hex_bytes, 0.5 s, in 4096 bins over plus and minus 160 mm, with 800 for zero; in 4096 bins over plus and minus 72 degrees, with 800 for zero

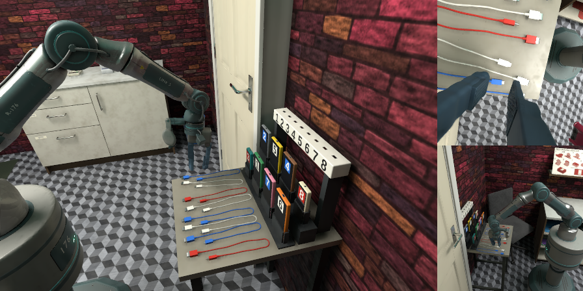R -126 546 752, -12 98 -17, -99 -13 -10, 33. Base. Camera 1360, -3 52 85, 100 6 0

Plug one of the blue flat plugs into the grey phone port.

7847D29B880180B7C6A31800800800
